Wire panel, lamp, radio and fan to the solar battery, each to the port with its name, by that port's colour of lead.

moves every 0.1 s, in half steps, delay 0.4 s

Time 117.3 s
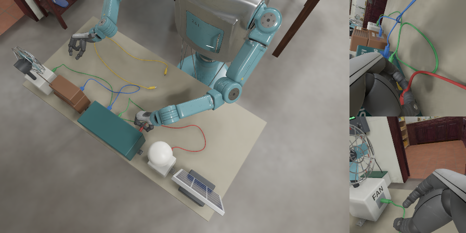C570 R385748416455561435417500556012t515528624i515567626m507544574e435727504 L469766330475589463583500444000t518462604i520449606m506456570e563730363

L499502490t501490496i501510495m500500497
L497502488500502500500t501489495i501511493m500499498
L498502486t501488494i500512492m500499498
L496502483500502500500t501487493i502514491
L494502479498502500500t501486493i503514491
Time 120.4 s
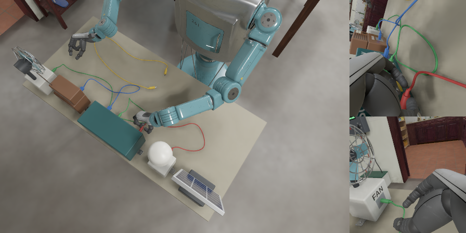C570 R385748416455562435417500556012t515528624i515567626m507544574e435727504 L469765331473590465580500440012t517472606i517434607m506457574e562729363

L609466498500496500500
L597472499
L575480498500498498500
L551486498
L524492499
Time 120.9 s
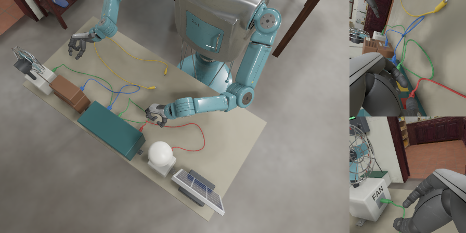C570 R385748416455561435417500556012t515528624i515567626m507544574e435727504 L490752334474589463582500442012t517472606i517434607m506457574e584735358

L508498499
hold
hold
hold
B498507500
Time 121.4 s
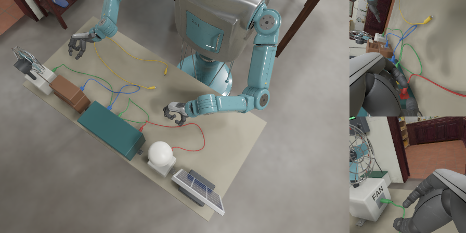C570 R385748416455561435417500556012t515528624i515567626m507544574e435727504 L504748333475589462582500443012t517472606i517434607m506457574e594735357

B495519500
B493532500
B491543500
B489551501
B487556501
B486558500
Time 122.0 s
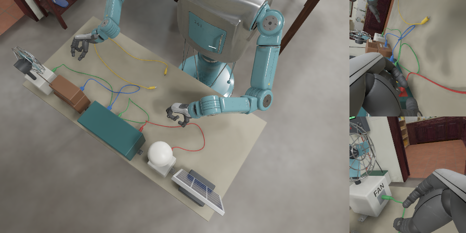C570 R393748413455561435417500556012t515528624i515567626m507544574e442727501 L512748330475589462582499443012t517472606i517434607m506457574e601735354

B487558500
B488554500
B489547500
B491537501
B494526501
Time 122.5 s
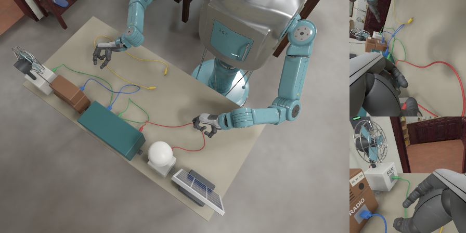C570 R419748402455561435417500556012t515528624i515567626m507544574e466727492 L539748320475589462583500444012t517472606i517434607m506457574e625735345

B497514500
hold
hold
hold
hold
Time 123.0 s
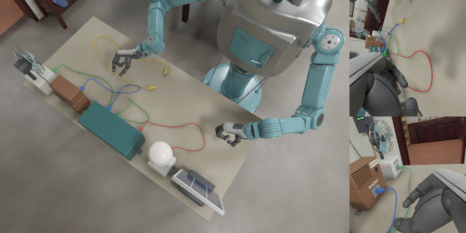C570 R441747393455561435417499556012t515528624i515567626m507544574e490727482 L560748311475589463583500444012t517472606i517434607m506457574e649735336

hold
hold
hold
Rt500496501i499505501
Rt500484503i499518502
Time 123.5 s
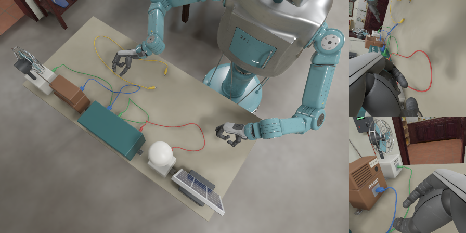C570 R440748394455561435417500556012t515528624i515567626m507544574e489727482 L559748312475589462583500444012t517472606i517434607m506457574e649735336

Rt500471501i499530500
Rt500467498i500531497
Rt500475496i501521496
hold
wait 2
R502500496t500501500
